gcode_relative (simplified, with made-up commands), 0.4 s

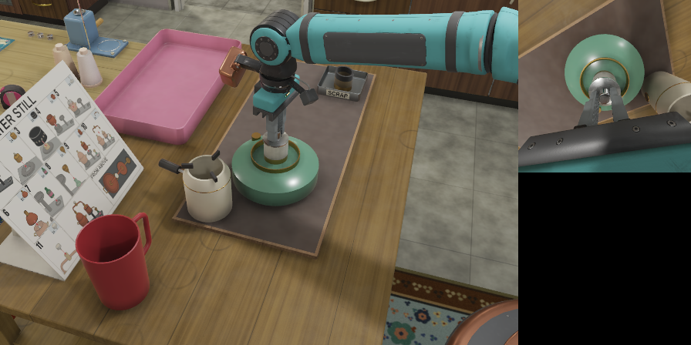R 727 277 148, 0 0 -100, -35 94 0, 20. Base. Camera 58 835 857, 58 -44 -69, -61 -79 -1

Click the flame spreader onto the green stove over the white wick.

G91 G1 X-0.4 Y-0.9 Z-16.2 A0.0 B0.0 C0.0 S9.1
